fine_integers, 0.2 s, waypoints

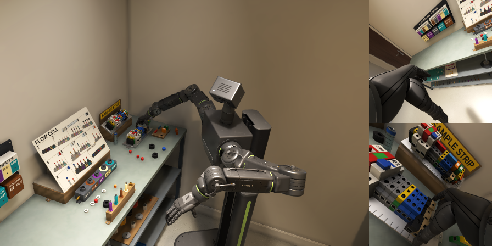R 388 -676 44, 1 -1 -100, 84 -54 2, 61, tips 13 -11 103, 13 88 104, 5 37 61, -9 33 53, -18 33 47. L 362 465 351, 0 0 -100, -100 0 0, 81, tips 13 10 103, 18 -89 104, 3 -90 105, -11 -90 102, -24 -88 86. Base. Camera 589 1232 1193, -22 -84 -49, -97 21 8
38760,-67640,4382,27388,15058,121,6082,1291,-1087,10314,1322,8845,10402,531,3666,6097,-858,3348,5318,-1827,3314,4715,36215,46490,35114,22200,-22203,-22,8060,1260,1032,10331,1775,-8902,10426,334,-8951,10525,-1057,-9013,10209,-2368,-8785,8575,0,0,0

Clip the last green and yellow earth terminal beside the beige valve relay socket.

38738,-67704,4591,27422,14998,115,6069,1284,-1107,10292,1316,8851,10399,531,3668,6172,-863,3379,5494,-1740,3295,4768,36223,46482,35087,22201,-22204,-18,8060,1260,1032,10331,1775,-8902,10426,334,-8951,10525,-1057,-9013,10209,-2368,-8785,8575,-5,-12,1
